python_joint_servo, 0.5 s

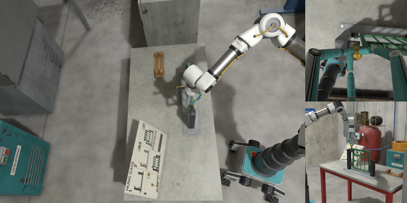R joints 118 15 -125 91 118 -64 155, 621 -33 332, 2 1 -100, -6 -100 -1, 12, tips 0 -11 197, 9 8 197, -7 -12 191. Torso joints 471. Base. Camera 480 508 1554, 26 -35 -90, -92 -37 -13
arm.servo_j([2.055, 0.258, -2.188, 1.580, 2.062, -1.120, 2.702])
arm.gripper.move(0.012)
arm.move_thumb(0.000, -0.011, 0.197)
arm.move_index(0.009, 0.008, 0.197)
arm.move_middle(-0.007, -0.012, 0.191)
torso.move(0.471)
base.move(0.000, 0.000, 0.000)

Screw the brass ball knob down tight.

arm.servo_j([2.049, 0.260, -2.193, 1.588, 2.066, -1.124, 2.703])
arm.gripper.move(0.014)
arm.move_thumb(0.000, -0.013, 0.197)
arm.move_index(0.009, 0.010, 0.197)
arm.move_middle(-0.009, -0.012, 0.191)
